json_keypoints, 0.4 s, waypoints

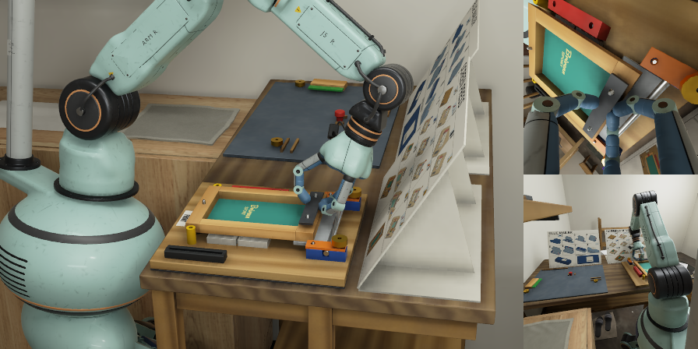R 105 -434 55, -35 31 -88, 42 -79 -45, 14, tips 0 -26 135, 10 6 129, -3 5 130. Base. Camera -911 -1355 766, 63 65 -42, 71 -70 -3
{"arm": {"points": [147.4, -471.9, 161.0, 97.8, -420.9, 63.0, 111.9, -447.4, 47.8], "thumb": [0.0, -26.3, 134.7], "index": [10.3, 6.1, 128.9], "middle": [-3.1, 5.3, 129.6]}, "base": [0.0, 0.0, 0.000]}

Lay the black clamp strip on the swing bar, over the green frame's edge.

{"arm": {"points": [147.3, -471.8, 161.3, 90.8, -407.7, 70.7, 118.7, -460.3, 40.7], "thumb": [0.0, -31.3, 132.5], "index": [28.1, 16.8, 133.0], "middle": [-28.9, 16.1, 132.4]}, "base": [0.1, -0.1, 0.000]}
